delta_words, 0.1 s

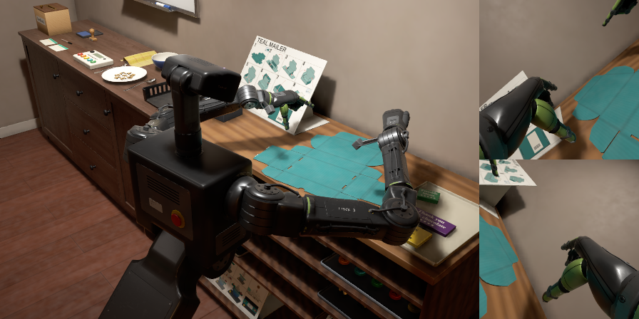R 490 720 1426, 44 67 60, -1 -67 75, 72, tips 15 -12 123, 15 106 124, 6 44 74, -10 40 67, -22 39 60. L 206 757 1617, 50 83 24, -75 56 -35, 72, tips 15 12 123, 15 -106 124, 6 -44 74, -10 -40 66, -22 -39 60. Base. Camera 878, 0 50 87, 100 1 0

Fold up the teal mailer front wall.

R left 7 down 27 near 3 tipnear 2 cw 3 tipleft 13 close 1t500500500i500500500m500500501r500500500l500500500 L down 1 tipaway 0 close 1t500500500i500500500m500500501r500500500l500500500 B500500500
